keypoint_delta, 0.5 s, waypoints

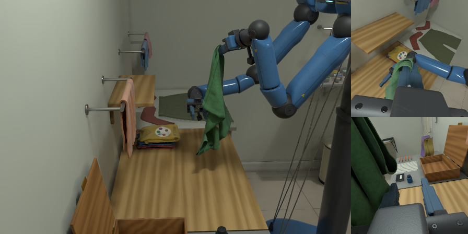R 99 591 1454, 4 11 -99, -100 0 -4, 44. L 187 305 1452, -47 47 75, 85 0 53, 3. Base. Camera 901, 0 38 92, 100 1 0

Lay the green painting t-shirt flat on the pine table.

R516500501501500499501500499 L500500500496500498504500502 B500500500
